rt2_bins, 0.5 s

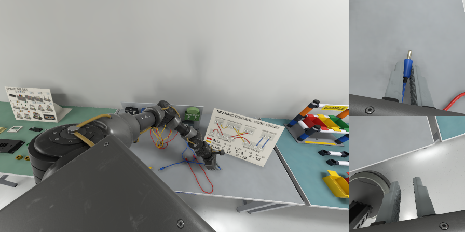R 519 -381 344, 22 12 -97, 48 -88 0, 20. L 510 14 41, 22 -58 -79, -94 -35 0, 11. Base. Head 39 46. Camera 113 50 810, 54 44 -72, 63 -78 0

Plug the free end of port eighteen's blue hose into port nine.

0 128 128 128 128 128 128 208 149 150 170 123 142 184 254 128 128 128 128 128
